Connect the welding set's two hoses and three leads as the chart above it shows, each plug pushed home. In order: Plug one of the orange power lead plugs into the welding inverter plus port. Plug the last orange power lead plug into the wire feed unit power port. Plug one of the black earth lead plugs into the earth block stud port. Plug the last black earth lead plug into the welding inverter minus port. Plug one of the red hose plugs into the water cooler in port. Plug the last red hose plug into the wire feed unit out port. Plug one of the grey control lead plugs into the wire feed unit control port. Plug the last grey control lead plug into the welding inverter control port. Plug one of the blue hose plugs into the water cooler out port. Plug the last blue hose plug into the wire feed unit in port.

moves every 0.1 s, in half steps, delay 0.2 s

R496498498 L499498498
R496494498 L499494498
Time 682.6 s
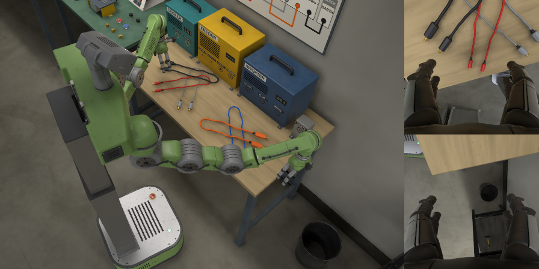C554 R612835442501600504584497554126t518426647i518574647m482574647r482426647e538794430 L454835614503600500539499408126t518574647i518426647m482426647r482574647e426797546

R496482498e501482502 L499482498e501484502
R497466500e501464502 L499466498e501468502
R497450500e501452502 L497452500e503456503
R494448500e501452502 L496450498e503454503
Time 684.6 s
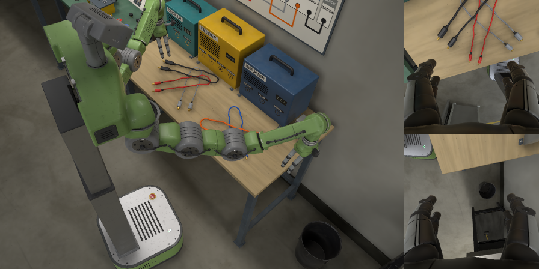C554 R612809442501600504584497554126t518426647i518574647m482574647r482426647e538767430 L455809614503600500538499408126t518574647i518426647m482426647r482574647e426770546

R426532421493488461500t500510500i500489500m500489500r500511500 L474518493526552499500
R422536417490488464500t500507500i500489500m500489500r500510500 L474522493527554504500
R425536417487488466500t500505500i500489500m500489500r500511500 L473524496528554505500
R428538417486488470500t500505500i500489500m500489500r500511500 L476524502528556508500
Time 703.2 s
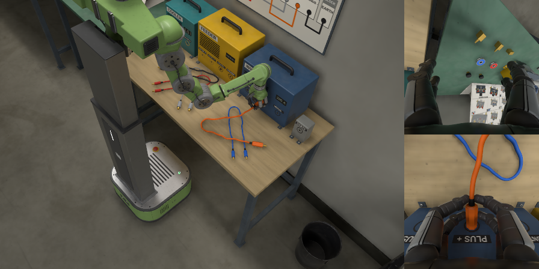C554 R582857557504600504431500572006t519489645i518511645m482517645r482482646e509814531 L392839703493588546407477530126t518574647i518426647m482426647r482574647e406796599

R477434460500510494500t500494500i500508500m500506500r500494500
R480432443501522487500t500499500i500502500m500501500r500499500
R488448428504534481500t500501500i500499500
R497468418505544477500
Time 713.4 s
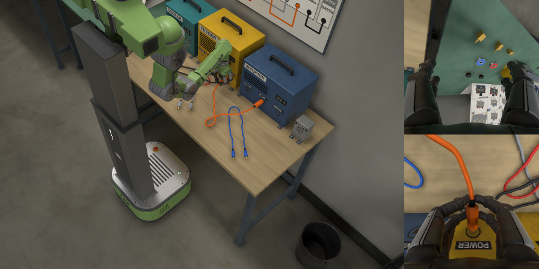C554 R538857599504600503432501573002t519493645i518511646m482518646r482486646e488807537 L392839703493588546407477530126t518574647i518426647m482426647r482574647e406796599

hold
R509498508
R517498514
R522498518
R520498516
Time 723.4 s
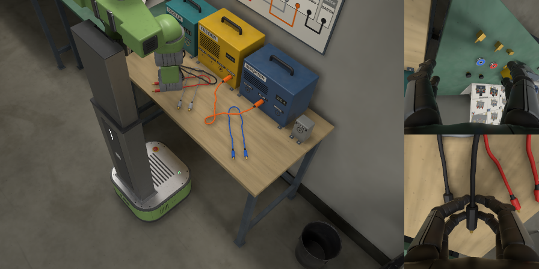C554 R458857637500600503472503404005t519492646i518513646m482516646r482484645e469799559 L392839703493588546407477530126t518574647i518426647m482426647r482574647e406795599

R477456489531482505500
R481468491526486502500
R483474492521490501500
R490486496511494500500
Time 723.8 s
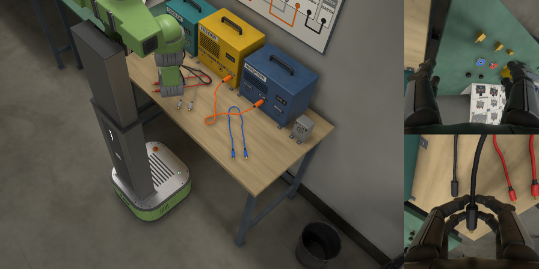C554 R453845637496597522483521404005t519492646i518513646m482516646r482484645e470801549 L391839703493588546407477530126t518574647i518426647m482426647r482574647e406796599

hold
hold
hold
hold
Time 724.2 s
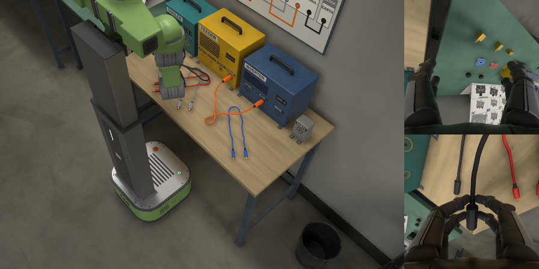C554 R451841636494595531488530406005t519492646i518513645m482516646r482484645e470803544 L391839703493588546407477530126t518574647i518426647m482426647r482574647e406796599

hold
B499498500
B497490500
B493477499
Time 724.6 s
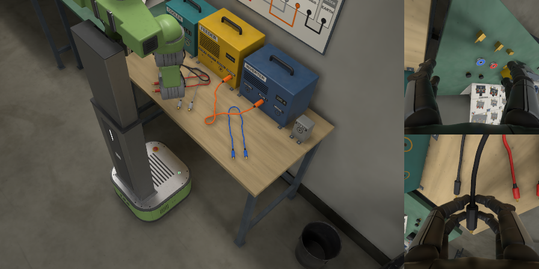C554 R451841636494595531488530405005t519492646i518513645m482516646r482484645e470803544 L391839703493588546407477530126t518574647i518426647m482426647r482574647e406796599

R503496491 B489463498
B485452497
B483444497
B481439496
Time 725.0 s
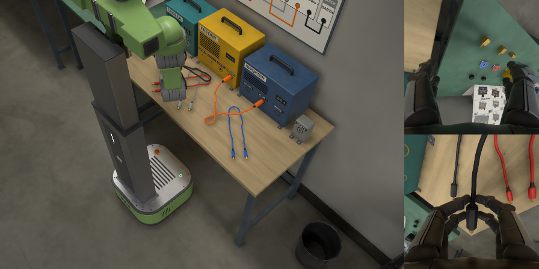C554 R454842630495595530488530405005t519492646i518513645m482516646r482484645e474803536 L395840697494589546407478530126t518574647i518426647m482426647r482574647e410795590

B481438496
R496500504500500500500 B482442497
B485449497
B487457498
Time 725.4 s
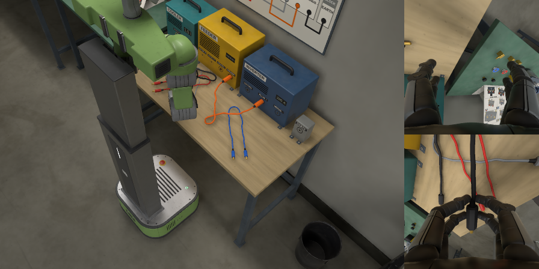C554 R467841604495595531486530406005t519492646i518513645m482516646r482484645e485803513 L409839672494588547408477531126t518574647i518426647m482426647r482574647e422795568

B491469498
B495483499
hold
hold
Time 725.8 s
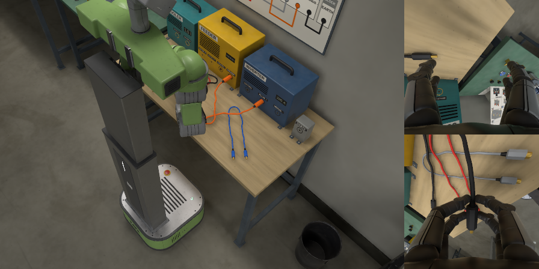C554 R476841587494595532486531406005t519492646i518513646m482517646r482484645e493803496 L418839655494588547408477532126t518574647i518426647m482426647r482574647e430796551

hold
hold
hold
hold
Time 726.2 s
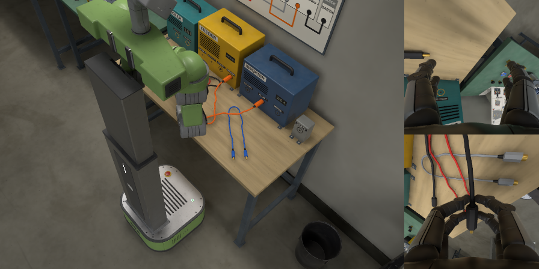C554 R476841587495595531486530406005t519492646i518513646m482517646r482484645e494803494 L418840656494588546408477532126t518574647i518426647m482426647r482574647e431796550

hold
hold
hold
hold
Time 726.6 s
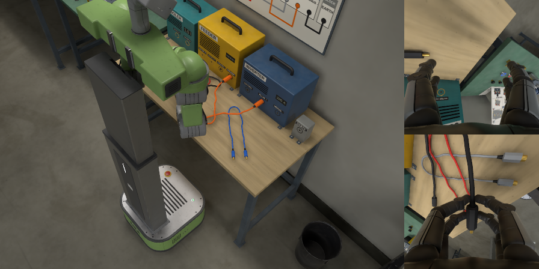C554 R477841586495595531486530406005t519492646i518513646m482517646r482484645e494803494 L419839655494588547408477532126t518574647i518426647m482426647r482574647e431795550

hold
hold
L497496527t500497500i500503500m500503500r500497500
L500496557500496497500t500492500i500509500m500508500r500491500
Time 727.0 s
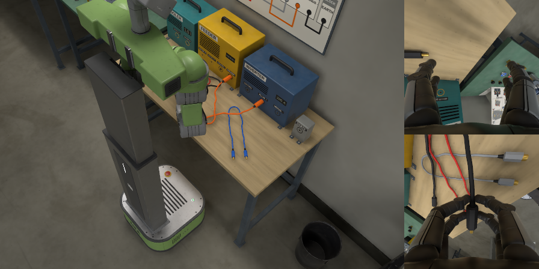C554 R476841587495595531486530406005t519492646i518513646m482517646r482484645e494803494 L418839655494588546408477532126t518574647i518426647m482426647r482574647e431796550

L520498556496480486500t500488500i500512500m500512500r500488500
L546502533493462475500t500490500i500511500m500511500r500489500
L564502501491452468500t500492500i500511500m500511500r500489500
L570498476491448468500t500494500i500511500m500511500r500489500
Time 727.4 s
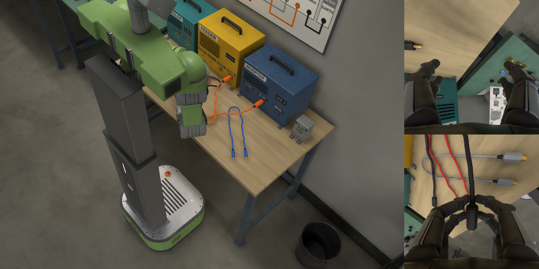C554 R477841587495595531486530406005t519492646i518513646m482517646r482484645e494803494 L420839664495589545406481527115t518566647i518435647m482435647r482565647e430795560

L572498462491446468500t500495500i500511500m500511500r500489500
L573496461494446468500t500494500i500511500m500511500r500489500
L573500464493444469500t500493500i500511500m500511500r500489500
L573504466490444472500t500492500i500511500m500511500r500489500
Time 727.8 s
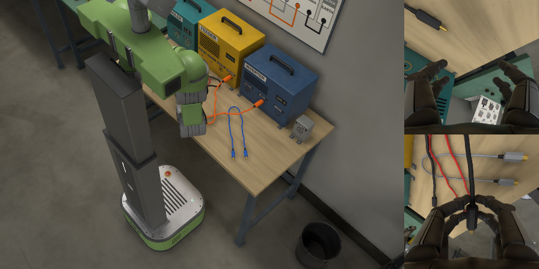C554 R477841587495595531486530406005t519492646i518513646m482517646r482484645e494803494 L434840661500592538400503491091t518556647i518449647m482448647r482551647e432795561

L572506471483444477500t500491500i500512500m500512500r500488500
L569510471478446480500t500491500i500512500m500512500r500488500
L566514471470448486500t500491500i500511500m500512500r500489500
Re500502500 L564518471464450492500t500490500i500506500m500506500r500494500e525476552
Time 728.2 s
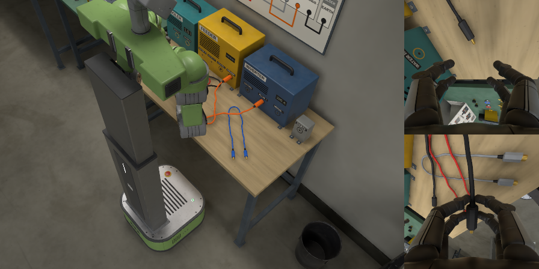C554 R476841587495595531486530406005t519492646i518513646m482517646r482484645e494803494 L449841655503595532414519452068t518546647i518462647m482462647r482538647e435797560

L559526473462452498500t500488500i500504500m500504500r500496500
L553536477465456500500t500499499i500503499m500503499r500497499
L533546484477472501500t500492498i500514496m500515496r500485496
L512544492t500497500i500501500m500501500r500499500
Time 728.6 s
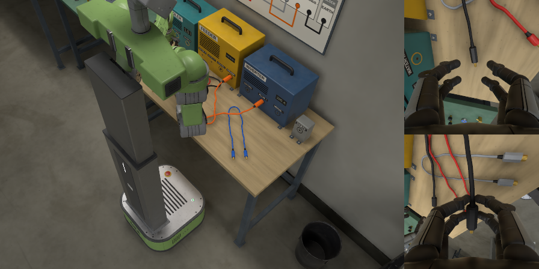C554 R477841587495595531486530406005t519492646i518513646m482517646r482484645e494803494 L462845649501599510439509421046t518533647i518472647m482472647r482528647e440793569

L503530494499498499500t500496501
Lt500498501
hold
hold
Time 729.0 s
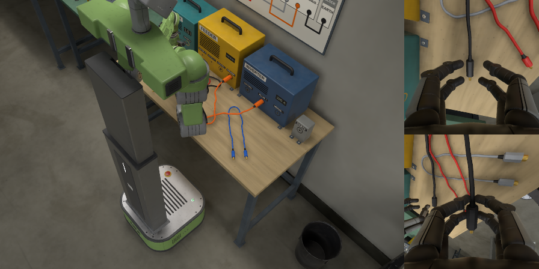C554 R477841587495595531486530406005t519492646i518513646m482517646r482484645e494803494 L466854647499600499450499414036t518528647i518476646m482476646r482524646e442794574

hold
hold
hold
hold
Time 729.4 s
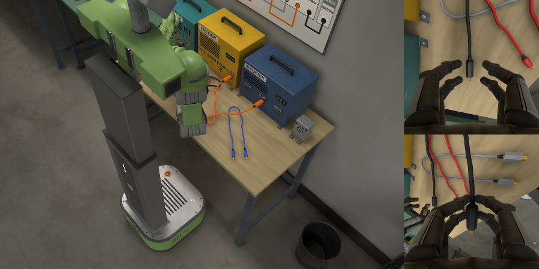C554 R477841587495595531486530406005t519492646i518513646m482517646r482484645e494803494 L466854647500600500450500413037t518527647i518474647m482474647r482526647e442794574

L500496494
hold
hold
hold
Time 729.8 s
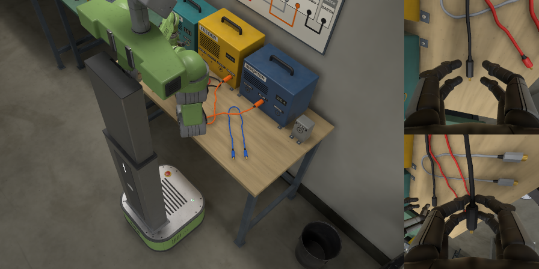C554 R477841587495595531486530406005t519492646i518513646m482517646r482484645e494803494 L466854646500600500450500414037t518527647i518474647m482474647r482526647e442795573

L495522506
L489548512
L489566512500498500500
L491568510
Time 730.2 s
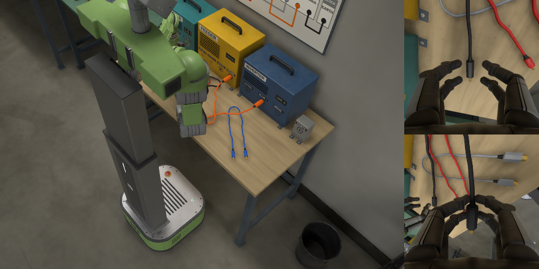C554 R477841587495595531486530406005t519492646i518513646m482517646r482484645e494803494 L466857647500600500450499414037t518527647i518474647m482474647r482526647e442795574

L493560505
L497544500
L498522496
hold
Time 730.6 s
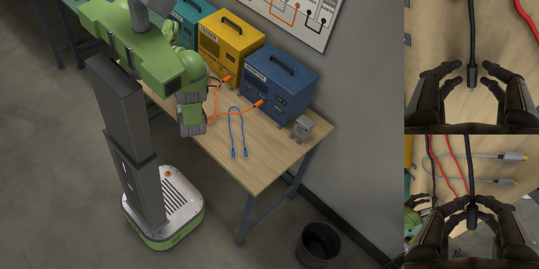C554 R477841587495595531486530406005t519492646i518513646m482517646r482484645e494803494 L464870650500600499450499413037t518526647i518474647m482474647r482526647e442799576

hold
L500498497
Lt500497500i500503500m500503500r500497500
Lt500494500i500505500m500505500r500495500
L501498499i500505500m500505500r500495500
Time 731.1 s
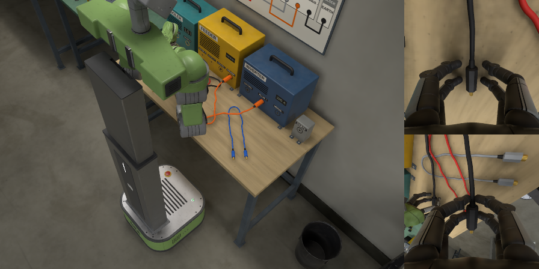C554 R477841587495595531486530406005t519492646i518513646m482517646r482484645e494803494 L464872649500600500451500413037t518526647i518474647m482474647r482526647e442800576

Lt500494500i500505500m500505500r500495500
Lt500494500i500505500m500505500r500495500
Lt500494500i500505500m500505500r500495500
Lt500494500i500505500m500505500r500495500
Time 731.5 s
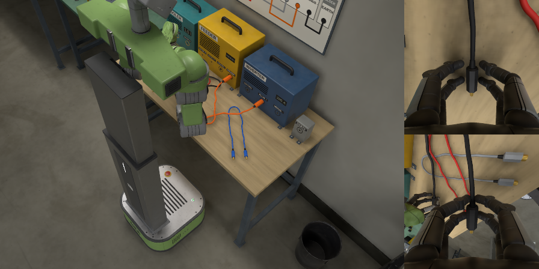C554 R477841587495595531486530406005t519492646i518513646m482517646r482484645e494803494 L464872650500600500451500413025t518520647i518479647m482479647r482521647e442800576

Lt500494500i500505500m500501500r500499500
Lt500500499i500506499r500500499
Lt500488494i500517493m500519492r500481492
Lt500479489i500528484m500532484r500469484
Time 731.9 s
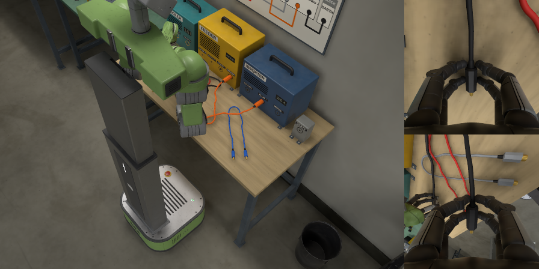C554 R477841587495595531486530406005t519492646i518513646m482517646r482484645e494803494 L464872649500600500450500413014t518514647i518484647m482481647r482518647e442800576

Lt500478489i500528483m500534482r500466482
Lr500467483
hold
hold
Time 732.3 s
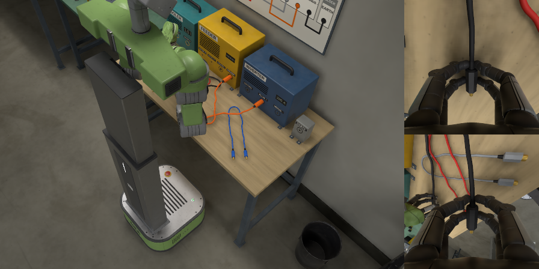C554 R477841587495595531486530406005t519492646i518513646m482517646r482484645e494803494 L464872649500600500451500413005t519510645i518489645m482484646r482516646e442800576

R503470494504502501500 L500472497503500500500
R505444491510506504500 L500444497507502498500
R519428479520516507500 L498416496518504495500t500479488i500529482m500535480r500465481
R535430464528526511500 L497406492526506492500t500476486i500533479m500539477r500462478
R555434448523538516500e510512456 L499396489532508491500t500474484i500536475m500542473r500458474e481490437
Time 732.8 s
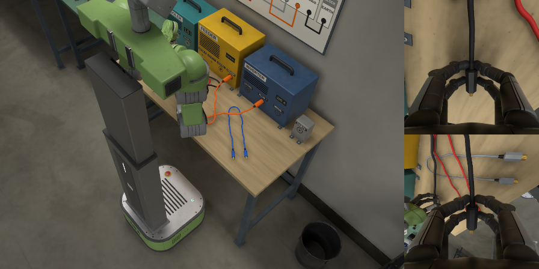C554 R477836587494594534484533407005t519492646i518513646m482517646r482484645e494803493 L464867650500600502450502413005t519510645i518489645m482484646r482516646e441799574

R567442437511544518500 L502394489534512493500t500473483i500538473m500544471r500457472
R580456435501548517500 L504396490532514494500
R586466437494548516500 L505398491528518496500
R587476439487546515500 L512400489524524500500
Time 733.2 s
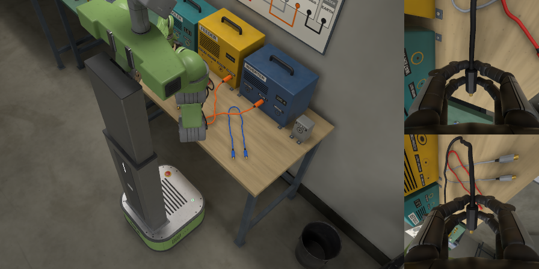C554 R487822578495587549459543420005t519492646i518513646m482517646r482484645e497806480 L464847649507597523446523419004t519509645i518489645m482484646r482516646e438798562

R590482439482542517500 L519402488521528503500
R593486438480542517500 L530412484513534509500
R596490438478542515500 L541422481506538514500
R595494440477540511500e503482503 L551440473497540519500e520474526
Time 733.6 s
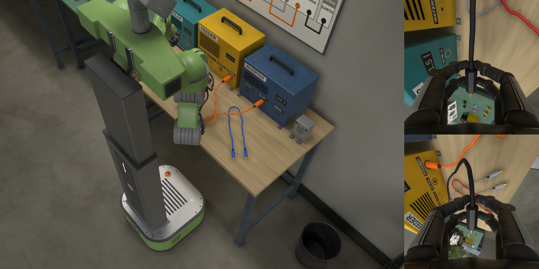C554 R505816565499590544431532435005t519492646i518513646m482517646r482484645e499804474 L467826647513591539434537434004t519509645i518489645m482484646r482516646e436796554

R596498441477540511500e506490508 L556456464490542520500e526478531
R601498448475540510500 L559472456486542522500
R604500453475540510500 L560482449481542521500
R610500459476540506500e514470515 L561490442478542518500e532478524
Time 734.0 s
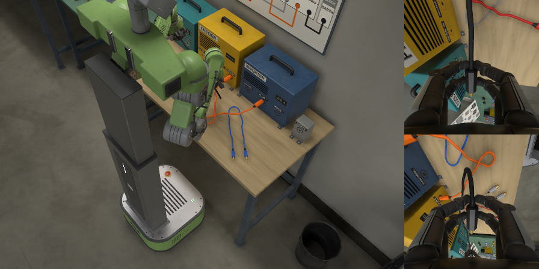C554 R525815552500595532413516454005t519492646i518513646m482517646r482484645e500800475 L477813642512593535415528456004t519509645i518489645m482484646r482516646e439791558

R616498461479540503500 L563494436478544515500
R621498461482542500500 L567498431482544511500e530490511
R618498456484542497500 L567502426483546507500
R610500443487542491500 L566504417486546501500
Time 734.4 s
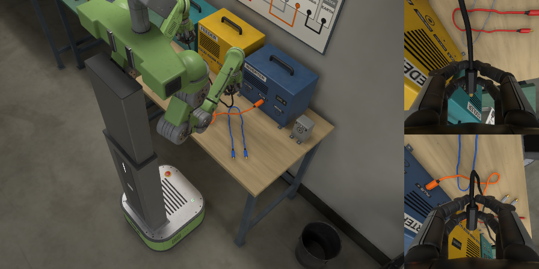C554 R547815544501599516402505479005t519492646i518513646m482517646r482484645e506791480 L489811630508598520402512481004t519509645i518489645m482484646r482516646e445785562

R603498431489542488500 L562504408490546496500
R592502419495542485500e518498492 L556506399495546490500
R585502412499542483500e510504482 L548506395499544486500e493512481
R577502408502542480500 L541510392505542483500
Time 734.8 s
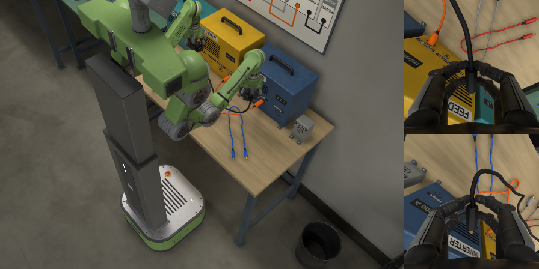C554 R571815533508600506401507509005t519492646i518513646m482517646r482484645e514788484 L503812614510599508401509512004t519509645i518489645m482484646r482516646e448784560

R573502404504540477500t500529481 L538512392509542478500
R567502402510540474500 L535514395510540477500
R559504402513540474500 L539514400513538477500
R543504399513540474500 L542514406516536477500
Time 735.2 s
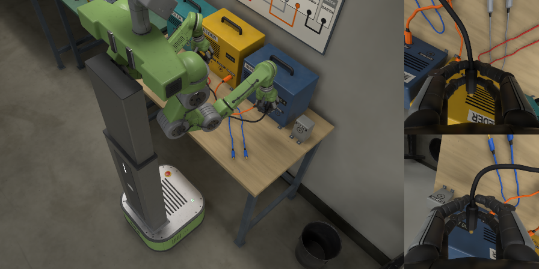C554 R588816514521598503409518538005t519492646i518513646m482516646r482484645e515791480 L513814592523597507411518542004t519509645i518489645m482484646r482516646e443791551

R527504398514538475500e464538471 L545512411517536478500e482526487
R521504411516532477500 L543510423516532479500
R522502431515526481500 L536508436515526481500
R516500461508516488500 L523506462509516487500
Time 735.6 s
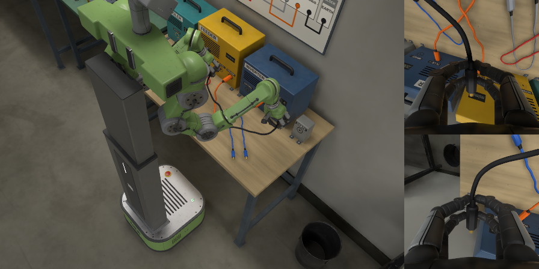C554 R599817493539592505428527564005t519492646i518513646m482516646r482484645e512800474 L523816573540591510428524565004t519509645i518489645m482484646r482516646e437800545

hold
R500498500497500497500
hold
L496500499500502500500
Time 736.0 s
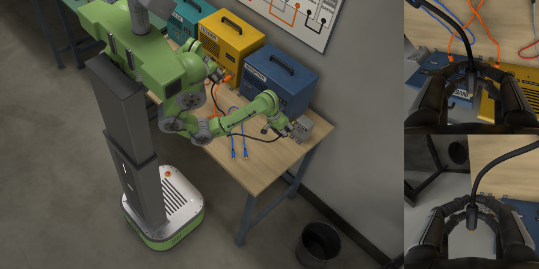C554 R603818484547588506439527575005t518492646i518513646m482516646r482484645e509804472 L529817564549587511438525575004t519509645i518489645m482484646r482516646e434804544

hold
hold
L496498499
L494500500
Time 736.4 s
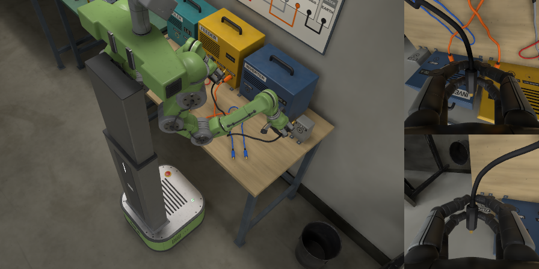C554 R603818484547588505439528574005t518492646i518513646m482517646r482484645e509804472 L529817565549587511439525575004t519509645i518489645m482484646r482516646e434804544

hold
R497498500
hold
hold
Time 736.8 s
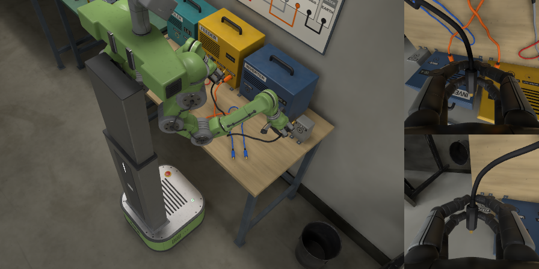C554 R603818484547588505439528574005t518492646i518513646m482517646r482484645e509804472 L529818565549587511439525575004t519509645i518489645m482484646r482516646e434804544

B501497500
B505487500
B510474501
B515461501
B518452501
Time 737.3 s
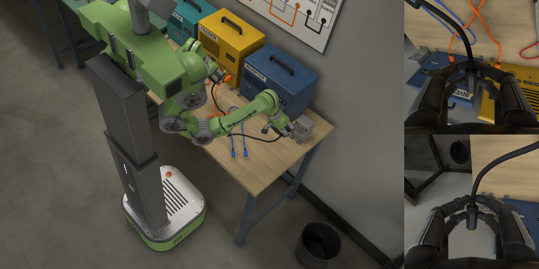C554 R604817483548588505439529574005t518492646i518513646m482517646r482484645e510804471 L530817564549586511439526575004t519509645i518489645m482484646r482516646e436804543

B520446501
B520446501
B518451501
B515460501
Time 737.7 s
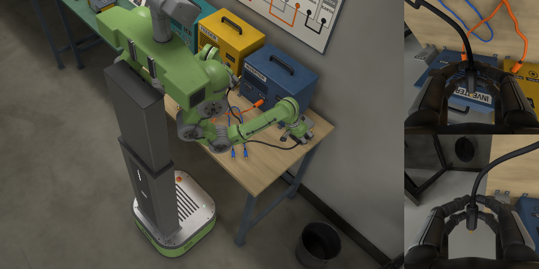C554 R625818473547588506439528574005t518493646i518513646m482517646r482484645e528804462 L551818553549587511438525575004t519509644i518489645m482484646r482516646e453804534

B511472501
B506486500
hold
hold
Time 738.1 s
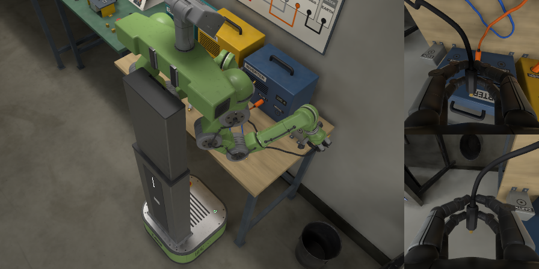C554 R640818466547588506439528574005t518493645i518514646m482517646r482484645e544804454 L565818546548587511438525575004t519509644i518489645m482484646r482516646e469804526

L493498502500502500500
hold
hold
hold
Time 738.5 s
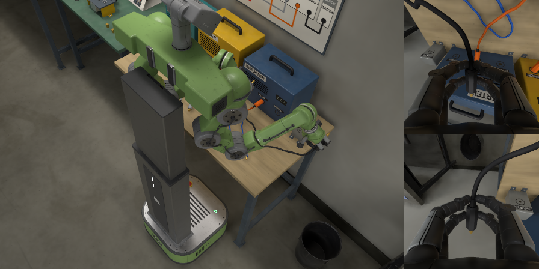C554 R638817467548588505439529574005t518493645i518514646m482517646r482484645e545804454 L563817547549587511439525575004t519509644i518489645m482484646r482516646e470804525

hold
hold
hold
R480512517499500507500i500458471 L499512499499500504500
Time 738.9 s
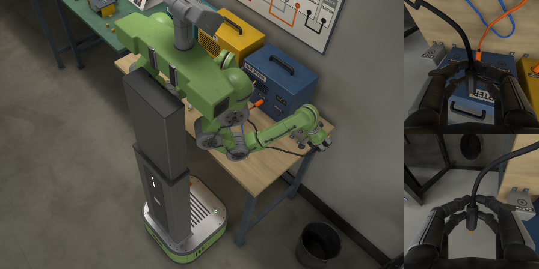C554 R640818466547588506439528574005t518493645i518514646m482517646r482484645e545804454 L565818546548587511439525575004t519509644i518489645m482484646r482516646e470804525

R466532534498500517500 L505526494499500507500
R464548551497500524500 L511536494498502509500
R466552561497500527500 L512536492496502510500
R464556567496498529500 L512542492496502513500
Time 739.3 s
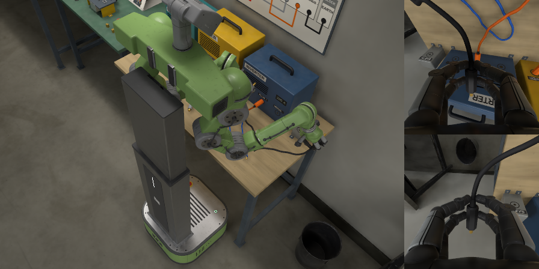C554 R635822471540591505437524574005t518493645i518514646m482517646r482484645e545804454 L565821546546588511438523575004t519509644i518489645m482484646r482516646e471804526

R454556569497498530500 L512546492496502513500
R439556564497498530500 L511546491496500513500
R431558559497500530500 L511544491496500510500
R433566556497500527500 L509542490496502510500
